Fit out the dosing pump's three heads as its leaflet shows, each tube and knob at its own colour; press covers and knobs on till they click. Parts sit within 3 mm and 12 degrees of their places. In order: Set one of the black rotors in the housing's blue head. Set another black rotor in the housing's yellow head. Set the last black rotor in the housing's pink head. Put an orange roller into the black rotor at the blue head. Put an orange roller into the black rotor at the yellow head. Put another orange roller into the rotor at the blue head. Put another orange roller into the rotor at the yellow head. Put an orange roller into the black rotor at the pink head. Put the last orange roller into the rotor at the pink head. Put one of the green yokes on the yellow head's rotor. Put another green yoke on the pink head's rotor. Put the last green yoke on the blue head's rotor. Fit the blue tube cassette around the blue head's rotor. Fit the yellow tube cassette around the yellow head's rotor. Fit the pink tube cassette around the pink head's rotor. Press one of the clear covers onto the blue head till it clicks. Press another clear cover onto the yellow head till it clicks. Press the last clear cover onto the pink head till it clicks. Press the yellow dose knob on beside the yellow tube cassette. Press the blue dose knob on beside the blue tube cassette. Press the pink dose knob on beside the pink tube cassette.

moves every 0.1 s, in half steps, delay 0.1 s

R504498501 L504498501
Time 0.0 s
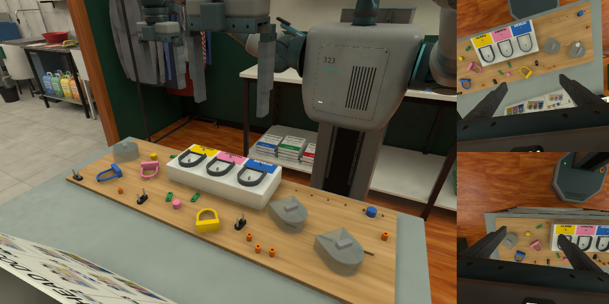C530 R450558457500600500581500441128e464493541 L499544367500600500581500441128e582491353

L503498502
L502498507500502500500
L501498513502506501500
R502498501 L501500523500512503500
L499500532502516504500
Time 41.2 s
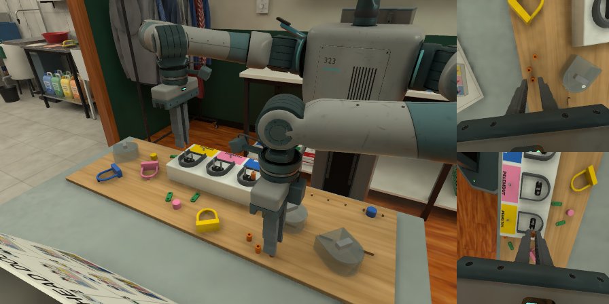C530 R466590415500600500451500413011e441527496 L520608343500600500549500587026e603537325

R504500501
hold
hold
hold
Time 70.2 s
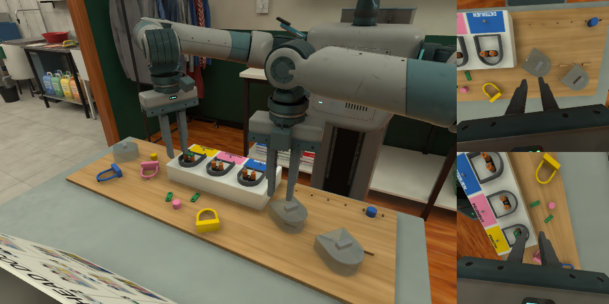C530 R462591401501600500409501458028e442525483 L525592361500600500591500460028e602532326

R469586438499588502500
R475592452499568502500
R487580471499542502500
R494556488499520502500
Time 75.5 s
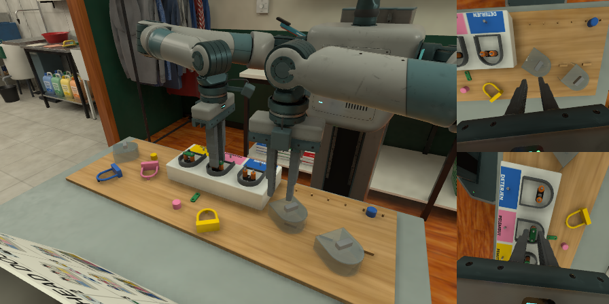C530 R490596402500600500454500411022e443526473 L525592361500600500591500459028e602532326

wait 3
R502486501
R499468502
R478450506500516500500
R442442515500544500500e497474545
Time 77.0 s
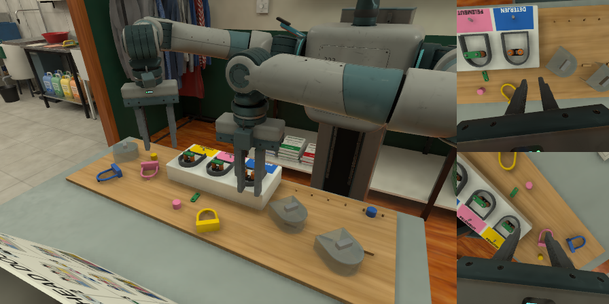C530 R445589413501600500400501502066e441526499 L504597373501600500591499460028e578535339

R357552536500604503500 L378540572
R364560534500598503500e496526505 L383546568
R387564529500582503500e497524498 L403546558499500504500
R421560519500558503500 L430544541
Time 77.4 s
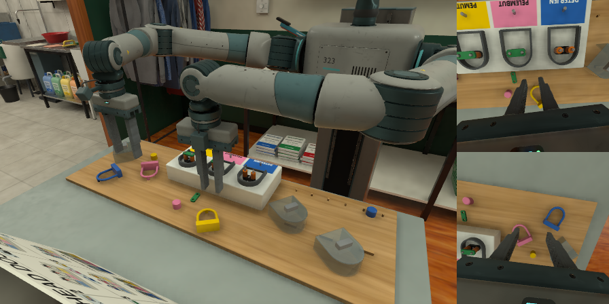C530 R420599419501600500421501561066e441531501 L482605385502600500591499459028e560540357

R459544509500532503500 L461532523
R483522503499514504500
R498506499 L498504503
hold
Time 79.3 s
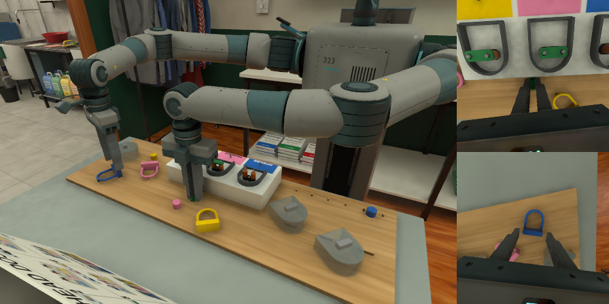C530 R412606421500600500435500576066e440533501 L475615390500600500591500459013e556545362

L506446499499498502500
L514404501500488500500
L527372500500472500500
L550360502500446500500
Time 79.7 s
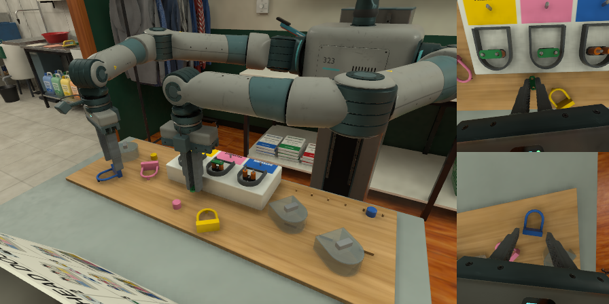C530 R411606420500600500435500576066e440533501 L476605390500600500593500463013e556541361

L573370502501420498500
L588404502501402498500
L596438501501390498500
L599474500501386498500
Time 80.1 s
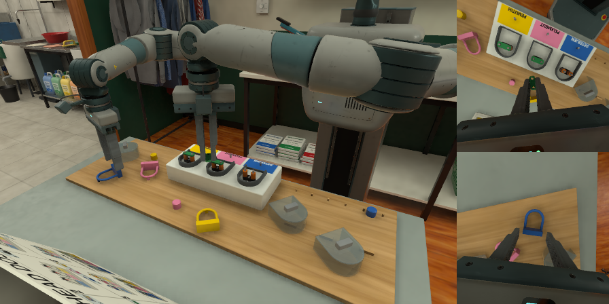C530 R412606421500600500435500576066e440533501 L490583390499600499598501519013e566525352

R502498501 L599500503503386500500
L595524503503390500500
L588540502501400498500
L565548503502428497500
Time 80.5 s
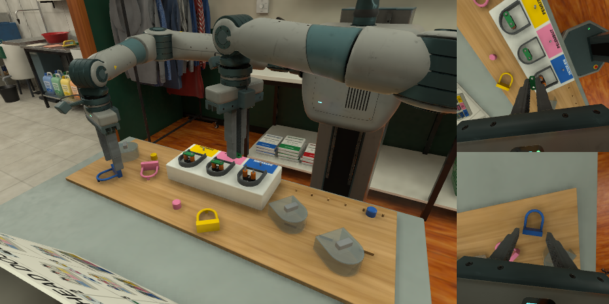C530 R412606421500600500435500576066e440533501 L506585390499600499565501576013e577524342

L540546502501456498500
L519532501
hold
hold
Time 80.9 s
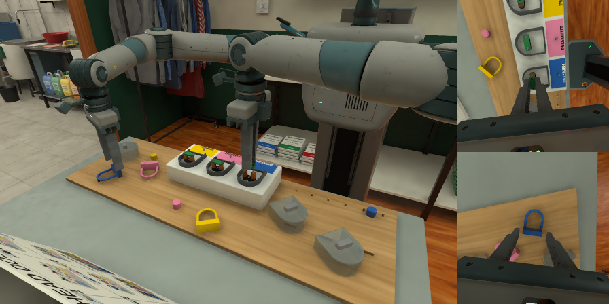C530 R411606421500600500435500576066e440533501 L511591390500600500549500587013e579526340

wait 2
L502504501
L502508501500502500500
L502512501
L503510500
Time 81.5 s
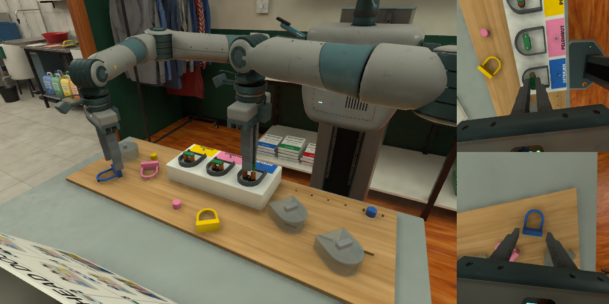C530 R411606421500600500435500576066e440533501 L511592390500600500549500587013e579527340

L504510501
L504510501
L504510501
L503508500
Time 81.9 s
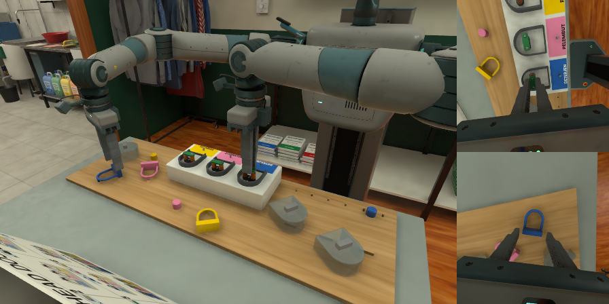C530 R411606421500600500435500576066e440533501 L511595390500600500550500587013e579528340

hold
L502502501
hold
hold
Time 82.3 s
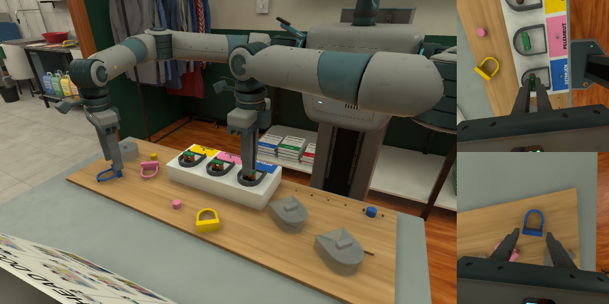C530 R411606421500600500435500576066e440533501 L511596390500600500550500587013e579529339

R504508501 L504500501500500500510
R504518501 L504500501500500500507
R504524501
R503522500 L502494501
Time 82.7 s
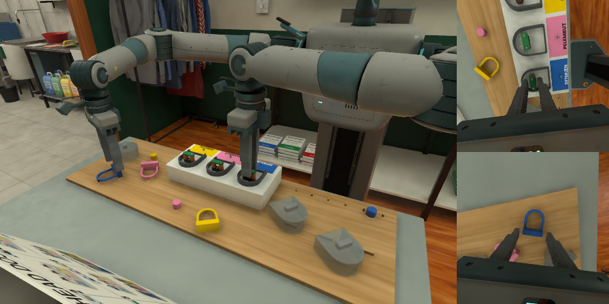C530 R412608421500600500435500576066e440534501 L511596390500600500550500587020e579529339

R503514500 L503476500
R503506500500500500475 L506456495502496501500
L527442470502486501500
L550440442500472500500
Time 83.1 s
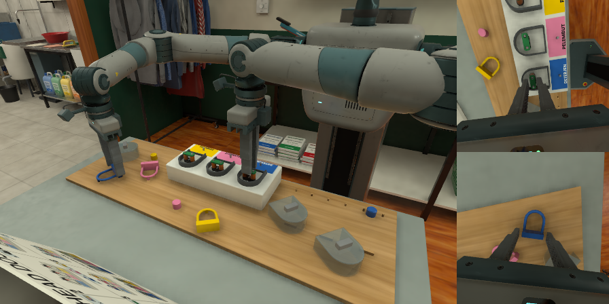C530 R412611420500600500435500576057e440535501 L511593390500600500549500587020e579528339

L577456412500458500500
R506494499 L592480391500448500504
R511478498500498500500 L601502383500444500500e627502435
R522458497500494500500 L603518380501442498504e630510441
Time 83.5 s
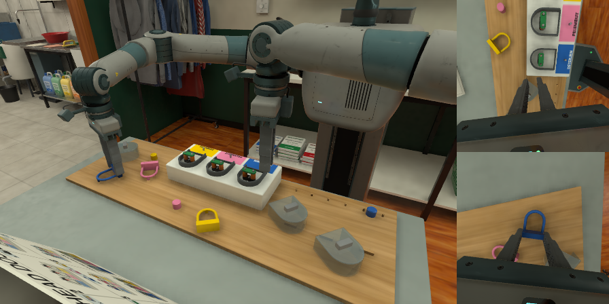C530 R412611420500600500435500576051e440535501 L524585374499600500525500597024e600523328

R553436489500484500500 L602528381501442498500
R585422483500472500500 L599536384501444498500
R615416475502462501500 L596544389498446499500
R630418471501456498500e504462481 L588550396498450499500
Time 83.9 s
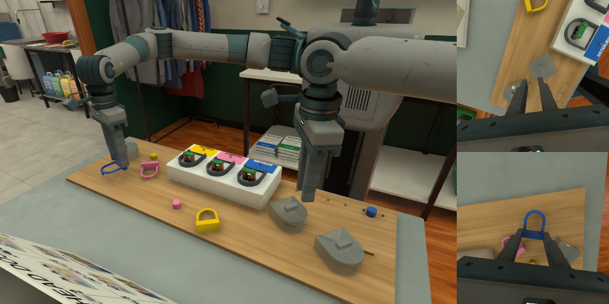C530 R419602419500600499428500570051e440532502 L539590356499600501494499600026e618526321

R640424468501454498500e504462471 L568550421498462499500
R645428468501452498500e505460459 L546544447498474499500
R648436467501452498500e505460452 L524526473
R650440468501450498500
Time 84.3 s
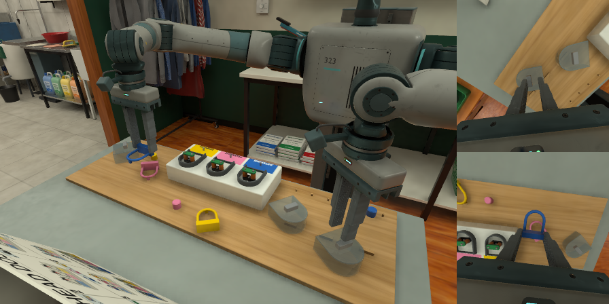C530 R443589413499600499412499548051e441525499 L552598341500600500469500595026e634532318

R651446467501450498500 L504502498
R654452466501450498500 L502500501500500500500
R656460466501450498500e518460411
R658472464502448497500e522462402
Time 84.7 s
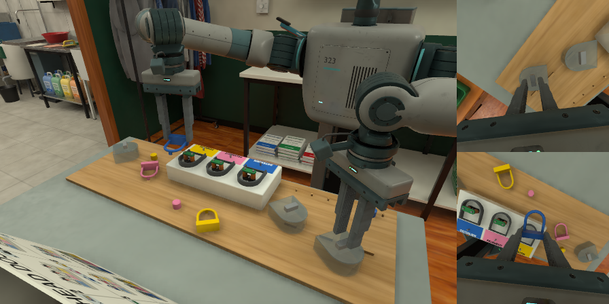C530 R472578407499600500401499516051e444516484 L553600339500600500467500594026e635533317

R659488465501448498500e526468393
R655508465500450497500e529484385
R633542471500456497500e525506395
R604570477500466497500e518526411
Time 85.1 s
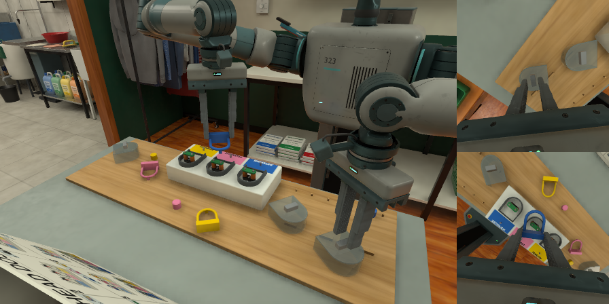C530 R496576401498600500401498488051e447512470 L553600339500600500467500594026e635533317

R562576486500480497500e508536442
R531564495
R510538500
hold
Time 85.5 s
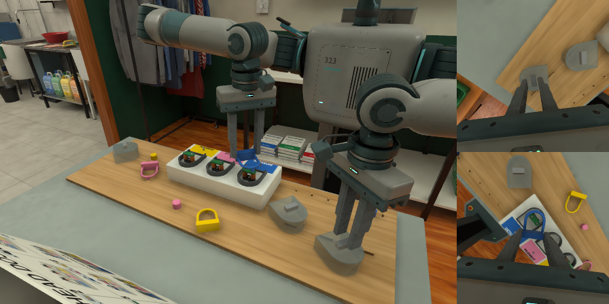C530 R509589398500600500404500473051e450517458 L553600339500600500467500594026e635533317

hold
hold
hold
hold
hold
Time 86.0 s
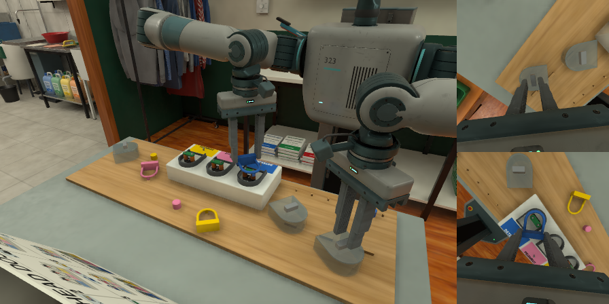C530 R509591398500600500404500473051e450517458 L553600339500600500467500594026e635533317

R499498502 L500498503
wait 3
R502500501502500501500
R502498501512498504500
R502498501525498506500
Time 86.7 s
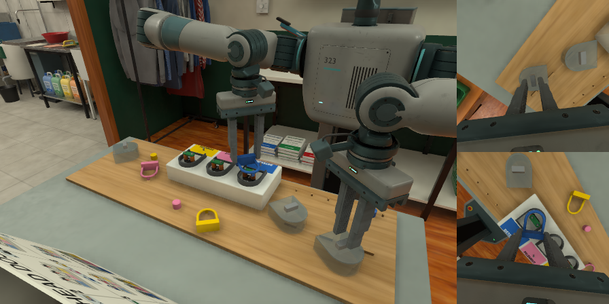C530 R509591398500600500404500473051e450517458 L553600339500600500467500594026e635533317

R503498500531500508500
R503500500528500508500
R502504501520500507500
R499508504 L500498503
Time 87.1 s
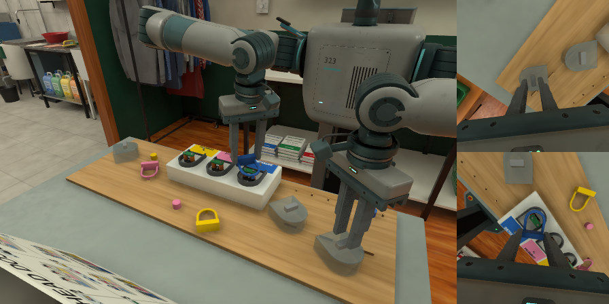C530 R509591398495598518404500473051e455516447 L553600339500600500467500594026e635533317

R500510507502502501500
R501510506500506500500
R504508505500516500500
R508506503500528500500
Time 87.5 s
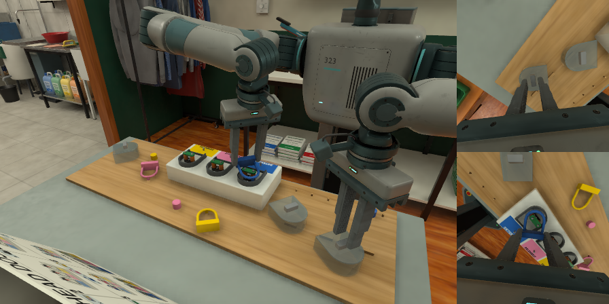C530 R509592398494598520403500474051e455517446 L553600339500600500467500594026e635533317

R510502503499538502500
R513500502498542503500
R513500502499544504500
R513500502500544507500e508486493
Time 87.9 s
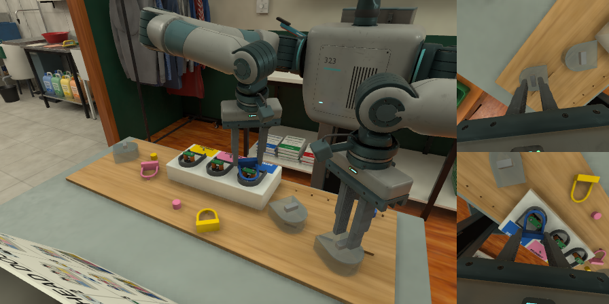C530 R510593398498598521400499494051e455517446 L553600339500600500467500594026e635533317

R514500501501544508500
R513498499501542508500
R514500498502542507500
R512500497501542506500
